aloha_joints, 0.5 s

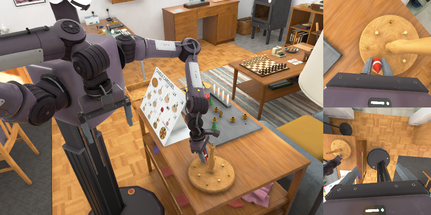R joints 163 47 -116 138 -75 54 -153, 292 -164 1242, 0 0 -100, -50 -87 0, 110. L joints 75 47 -112 103 -49 -29 -41, 452 197 832, 26 0 -97, 0 -100 0, 27. Torso joints 814. Base. Camera 690 -515 1651, -43 70 -57, 88 47 -9
[1.310, 0.822, -1.963, 1.801, -0.855, -0.503, -0.709, 0.24, 2.849, 0.818, -2.021, 2.407, -1.317, 0.946, -2.678, 1.00, 0.814, 0.000, 0.000, 0.000]

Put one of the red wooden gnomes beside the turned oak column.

[1.298, 0.816, -1.968, 1.788, -0.837, -0.506, -0.721, 0.00, 2.849, 0.818, -2.021, 2.407, -1.317, 0.947, -2.678, 1.00, 0.814, 0.000, 0.000, -0.001]
